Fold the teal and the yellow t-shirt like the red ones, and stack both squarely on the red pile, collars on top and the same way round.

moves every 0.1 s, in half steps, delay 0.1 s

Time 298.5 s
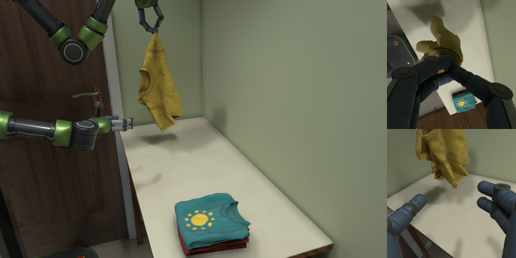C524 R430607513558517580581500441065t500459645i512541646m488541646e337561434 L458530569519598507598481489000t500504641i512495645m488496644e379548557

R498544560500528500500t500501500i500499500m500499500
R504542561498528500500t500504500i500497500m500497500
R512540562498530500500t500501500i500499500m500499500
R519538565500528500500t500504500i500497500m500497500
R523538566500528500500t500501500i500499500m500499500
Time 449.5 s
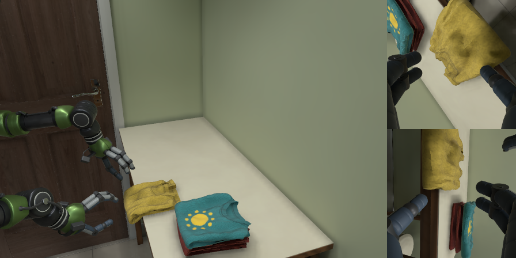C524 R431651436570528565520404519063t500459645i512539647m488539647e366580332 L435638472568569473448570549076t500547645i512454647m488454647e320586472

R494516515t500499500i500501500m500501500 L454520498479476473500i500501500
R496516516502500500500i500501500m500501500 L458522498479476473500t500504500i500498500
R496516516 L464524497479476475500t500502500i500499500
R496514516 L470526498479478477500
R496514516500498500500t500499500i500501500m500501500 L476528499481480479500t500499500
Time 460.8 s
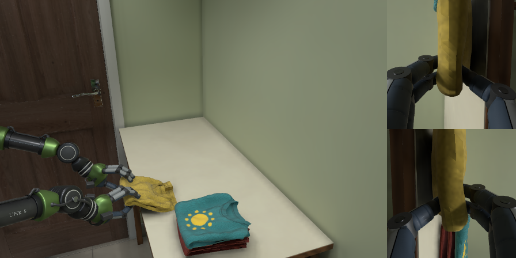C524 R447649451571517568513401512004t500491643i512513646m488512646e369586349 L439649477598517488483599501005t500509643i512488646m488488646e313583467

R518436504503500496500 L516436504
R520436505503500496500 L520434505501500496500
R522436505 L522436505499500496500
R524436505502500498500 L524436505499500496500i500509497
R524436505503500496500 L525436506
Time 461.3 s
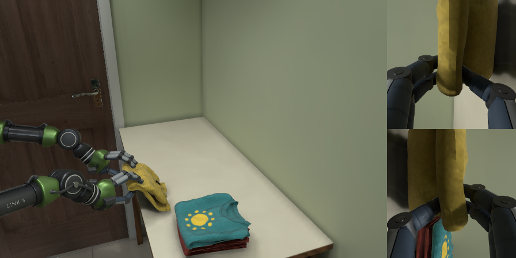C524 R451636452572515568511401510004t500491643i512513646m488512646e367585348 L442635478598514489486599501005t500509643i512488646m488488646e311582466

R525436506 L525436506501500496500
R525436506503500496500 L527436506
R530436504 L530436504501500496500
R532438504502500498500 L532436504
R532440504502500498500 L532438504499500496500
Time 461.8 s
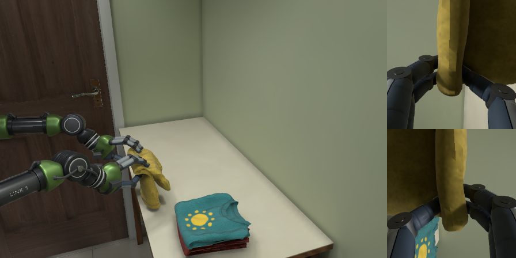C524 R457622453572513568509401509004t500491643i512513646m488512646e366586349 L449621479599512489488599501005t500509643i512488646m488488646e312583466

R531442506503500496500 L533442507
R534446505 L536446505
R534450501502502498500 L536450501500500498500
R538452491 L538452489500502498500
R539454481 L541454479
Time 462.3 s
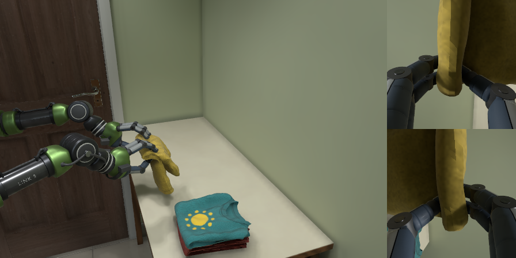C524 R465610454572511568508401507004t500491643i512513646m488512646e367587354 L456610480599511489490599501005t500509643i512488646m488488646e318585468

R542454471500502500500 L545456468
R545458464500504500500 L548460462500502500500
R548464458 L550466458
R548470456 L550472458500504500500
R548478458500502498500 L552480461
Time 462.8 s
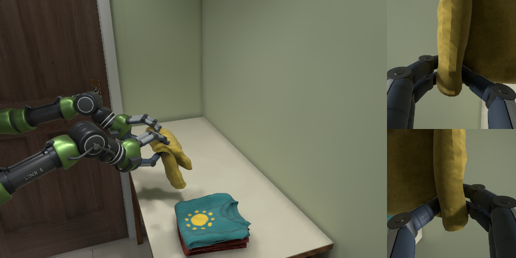C524 R475601447573511567508401507004t500491643i512513646m488512646e367587358 L467601473599510487490599501005t500509643i512488646m488488646e327587472

R548484460500504498500 L552486463500504500500
R550490462 L552490463
R552492463500504500500 L552490463
R552492461 L552492461500504500500
R552492459 L554492461
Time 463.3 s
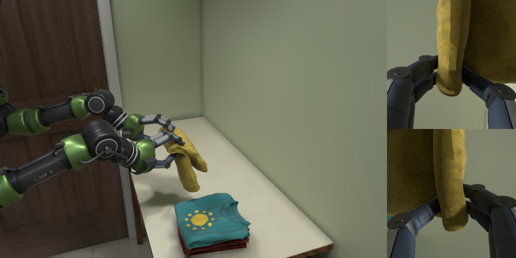C524 R486599439575510566508401507004t500491643i512513646m488512646e370588363 L479598465598510485490599501005t500509643i512488646m488488646e339589474

R552492459500504500500 L556494461
R554494459 L556494461500502500500
R556494461 L556494461
R556496463500502500500 L556494463500504500500
R556496463500504500500 L557494465
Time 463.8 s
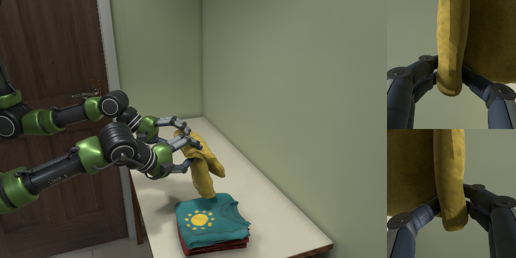C524 R498597430576510565508401507004t500491643i512513646m488512646e376589368 L491597457598510483490599501005t500509643i512488646m488488646e352589473

R555496465 L559496468
R557496469 L559496470500502500500
R558496472500502500500 L558498474
R558498474 L558498476502504500500
R558500478500504500500 L560500478
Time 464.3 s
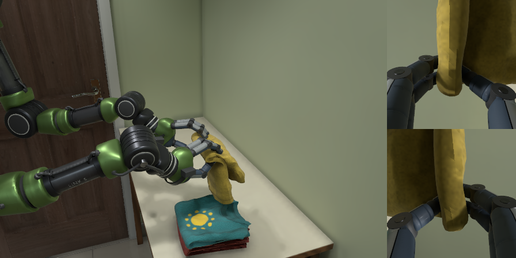C524 R511597423577511563508401506004t500491643i512513646m488512646e386589371 L505597450598510482490599501005t500509643i512488646m488488646e366587471

R557502482 L559500482
R557502484 L556502486
R553502485 L552504487
R548504488 L548504488500502500500
R544504492 L544504492
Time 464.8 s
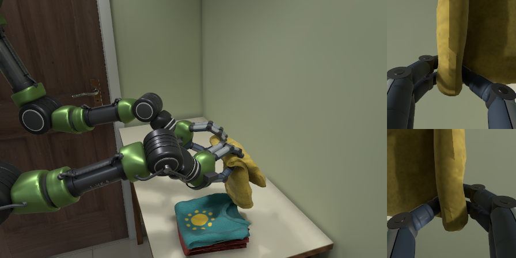C524 R524598419578510562509401506004t500491643i512513646m488512646e397588372 L518598446597511480490599502005t500509643i512488646m488488646e379583469

R539504493500502500500 L539502495
R533502494 L535504497
R527502496 L529504498
R521502497 L523502497
R516500498 L516500498
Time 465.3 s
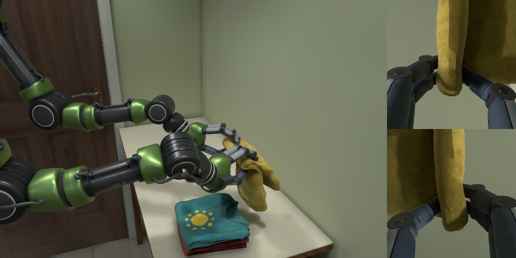C524 R533599418578511562509401506004t500491643i512513646m488512646e405586373 L526599445597511479490599502005t500509643i512488646m488488646e387579468

R510500499 L510500499
R506498501 L506500501
R502498500
hold
hold
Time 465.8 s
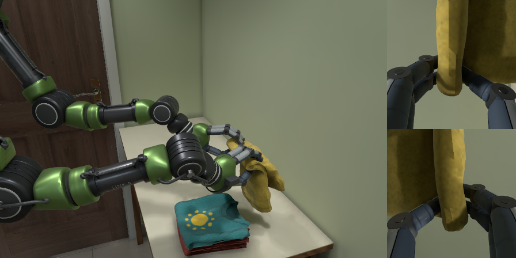C524 R535599418578511562509401506004t500491643i512513646m488512646e407585373 L529600444597511479489599502005t500509643i512488646m488488646e390578468

hold
hold
R498498502
L496496501
hold
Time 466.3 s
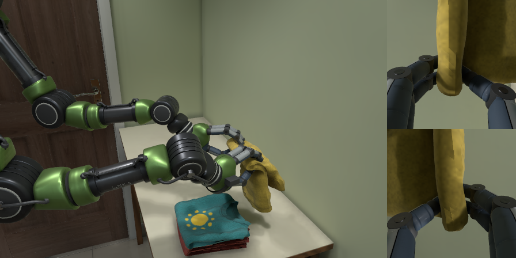C524 R535600418578511561509401506004t500491643i512513646m488512646e408585373 L529600444597511479489599502005t500509643i512488646m488488646e390578468

R496496501
hold
hold
hold
hold
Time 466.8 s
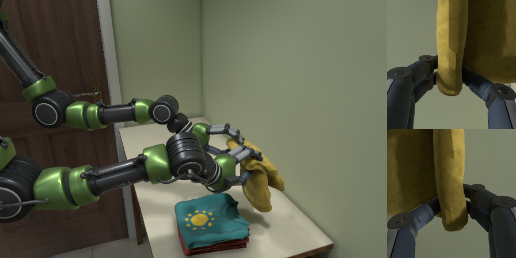C524 R535599418578511561509401506004t500491643i512513646m488512646e407585373 L529599444597511479489599502005t500509643i512488646m488488646e390578468

hold
hold
R498500502 L496500501
R496502501 L496502501
R494506501498500498500 L494506501
R492510501 L494510501
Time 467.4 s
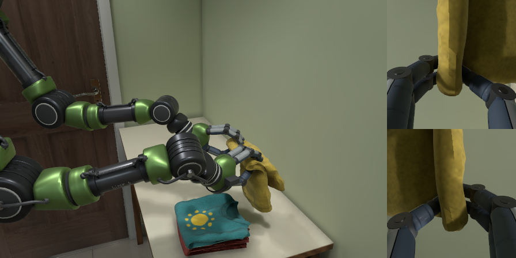C524 R535600418578511561509401506004t500491643i512513646m488512646e407585373 L529600444597511479489599502005t500509643i512488646m488488646e390578468

R490516501 L490514501
R488520500 L488520498
R486524498 L484524498
R484526498 L482528498498500498500
R480528497 L480528497
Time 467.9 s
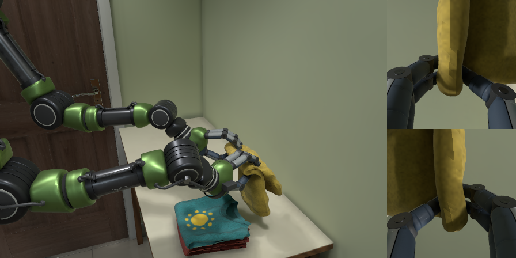C524 R533603418578510561508401507004t500491643i512513646m488512646e405586373 L527604444597511479489599502005t500509643i512488646m488488646e389579468

R476530497 L478530497
R475528494 L476528497500500500500
R473528494 L472528496
R473524494 L471524494
R471522494498500500500 L469522494502500502500
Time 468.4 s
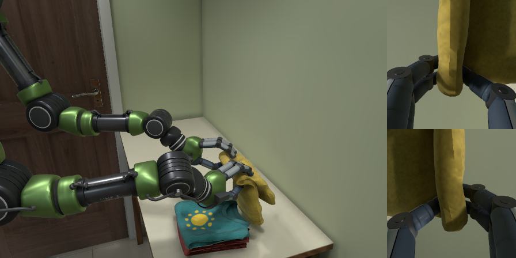C524 R529610417578511561508401507004t500491643i512513646m488512646e401587372 L523610443597510479490599502005t500509643i512488646m488488646e385580468

R469522494498500502500 L469522494
R469522494 L469522494
R469522494498500502500 L469520494500500502500
R469522494 L469522494
R471522494498500502500 L471522494499500504500
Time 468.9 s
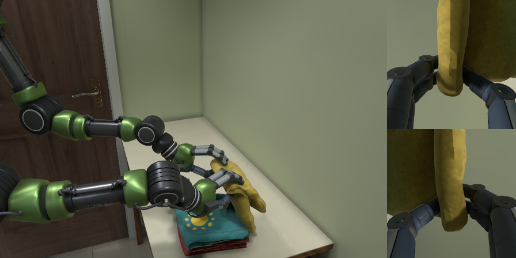C524 R523616415578512561509401508004t500491643i512513646m488512646e395588371 L516615442597512479489599502005t500509643i512488646m488488646e379583468

R471524494497500504500 L471524494501500504500
R471524494497500504500 L470524496
R471524494497500504500 L471524494501500504500
R470524496497500504500 L471524494
R472524496497500504500 L471524494501500504500
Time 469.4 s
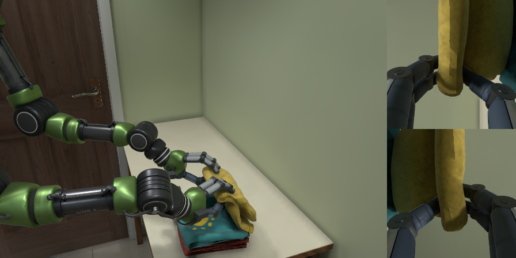C524 R517621414578515561511401510004t500491643i512513646m488512646e390589371 L510621440597514480486599503005t500509644i512488646m488488646e375584468

R472524496497500504500 L472524496501500504500
R471524494497500504500 L472524496501502506500
R471524494495500503500 L473526494
R473524494495500503500 L473524494501500506500
R473524494495500503500 L473524494t500491496
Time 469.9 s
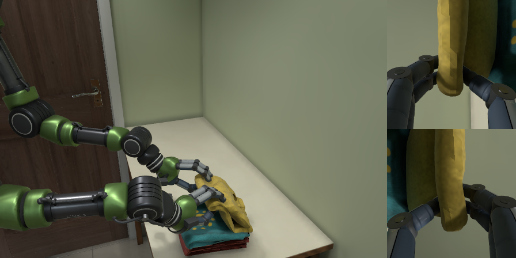C524 R511627412577518561514402512004t500491643i512513646m488512646e385589370 L505627439596518479482598504005t500509644i512488646m488488646e371586468

R475524494497500504500 L473524494501500506500
R476522495497500504500 L475522494
R478520495497500504500 L478518497501500504500
R482516498497500504500 L482514498
R484512498 L486512498500500502500
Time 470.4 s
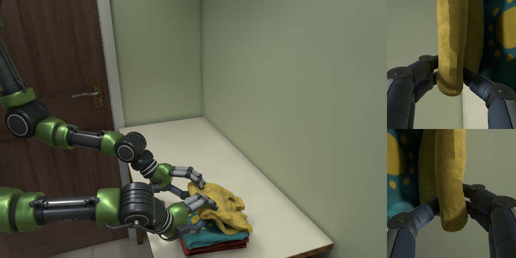C524 R506632411577522560517402514004t500491643i512513646m488512646e381589369 L499632438595522480478598504005t500509644i512488646m488488646e367586469

R490506499498500502500 L490508499500500502500
R492504499 L492504499
hold
L496500499
hold
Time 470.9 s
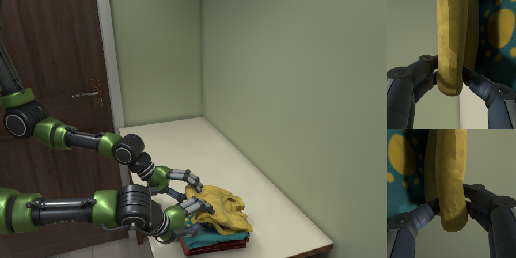C524 R504634411576524560518403515004t500491643i512513646m488512646e380589369 L498634437595523480477597505005t500509644i512488646m488488646e366587469

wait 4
R496502499500500502500 L496502501500500502500
R494504499 L494504501501500504500
R490506499497500504500 L492506501501500504500
R490508499495500503500 L490508499501500504500
R488508498495500505500 L490510499501500506500
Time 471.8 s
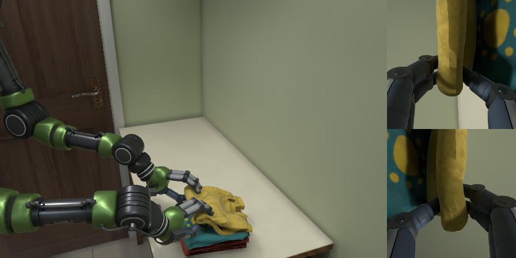C524 R503635411576526560520403516004t500491643i512513646m488512646e380589369 L497635437595525480475597505005t500509644i512488646m488488646e366587469

R490510499 L490510499501500506500
R490510499497500506500 L490508499501500506500
R490510499497500506500 L490508499501500506500
R490508501495500505500 L490510499503500506500
R488508500495500505500 L490510499503500506500
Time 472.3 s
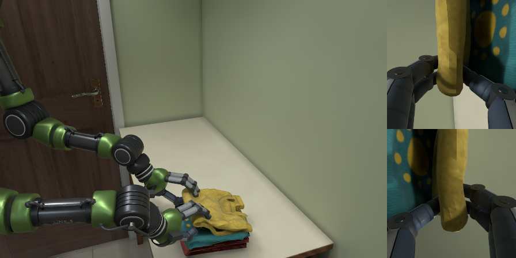C524 R501638410575530559524405519004t500491643i512513646m488512646e379589369 L495638437593530480470595506005t500509644i512488646m488488646e366587469

R488508500 L490510499501500506500
R490508499497500506500 L488508498501500506500
R490508499495500505500 L488508498501500506500
R490508499495500505500 L490508499501500506500
R492508499495500503500 L492508501501500506500
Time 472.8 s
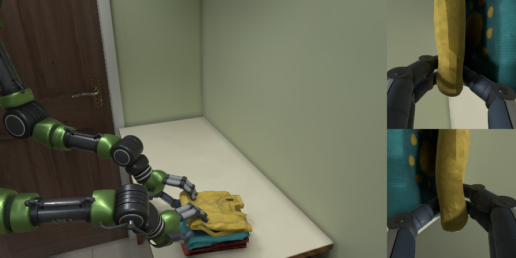C524 R499640410574535558528406522004t500491643i512513646m488512646e379589369 L493640437592535481466594507005t500509644i512488646m488488646e366587468

R492506499497500504500 L492506501501500506500
hold
hold
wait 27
R498496502i500492497 L498496500t500493497i500507497m500507497
R497494504t500506498i500493498m500493498 L498494502t500494498i500506498m500506498
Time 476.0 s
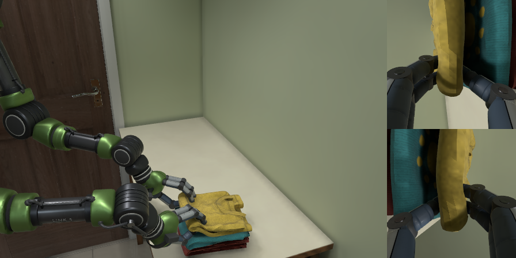C524 R498641410573537557530407523004t500491643i512513646m488512646e379589369 L492641437591538481463593508005t500509644i512488646m488488646e366587468

R497492504t500503499i500495498m500496499 L498492502500500498500t500497499i500504499m500504499
R497492504t500496501i500501500m500502500 L498492502t500503501i500498500m500499500
R498492502t500489502i500507501m500507501 L498492502t500510501i500492500m500493500
R498492502t500491502i500505501m500505501 L498492502t500507501i500495500m500496500
R498492500t500486501i500509500m500509500 L498492502t500513501i500490500m500490500
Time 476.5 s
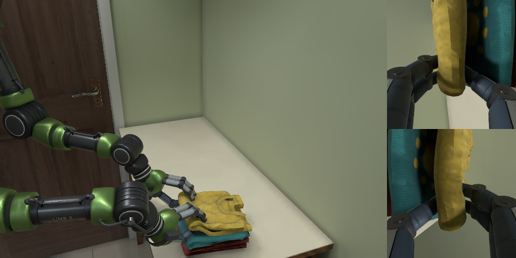C524 R498640410573538557530407523011t500487644i512515646m488515646e379589369 L492640437591537481463593508011t500514645i512486646m488486646e366587468

R498490500t500495500i500504500m500504500 L498492502t500506500i500496500m500495500
R498490498t500492500i500508500m500508500 L498492502t500508500i500492500m500491500
R498490498t500497500i500504500m500505500 L497490504t500503500i500496500m500496500
R498492498t500493500i500508500m500508500 L497490504t500507500i500492500m500493500
R499494496 L495492505t500505500m500495500
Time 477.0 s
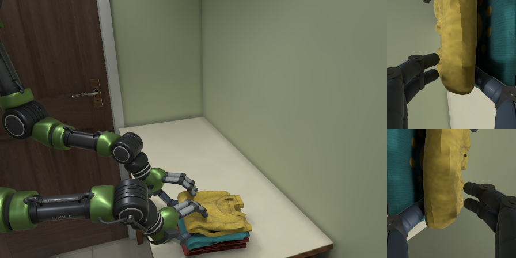C524 R498639410573538557530407523034t500474646i512524647m488524647e378589369 L492639437591537481464593508034t500526645i512476646m488475646e366587469

R499496494 L495496505
R499496490m500502500 L495498509m500498500
R498496486 L492498513t500501500
R498498482 L489498519m500499500
R497498477 L487498522
